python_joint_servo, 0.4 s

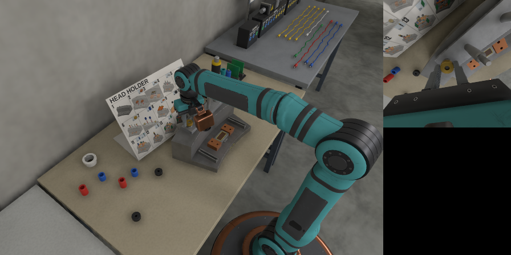R joints -25 -7 108 0 78 -161, 536 218 163, 0 0 -100, 10 -100 0, 31. Base. Camera -211 488 949, 65 -24 -72, -35 -94 1
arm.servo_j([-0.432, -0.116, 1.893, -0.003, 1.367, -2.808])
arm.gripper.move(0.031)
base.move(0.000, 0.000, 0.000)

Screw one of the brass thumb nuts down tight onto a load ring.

arm.servo_j([-0.434, -0.117, 1.894, -0.007, 1.365, -2.000])
arm.gripper.move(0.001)
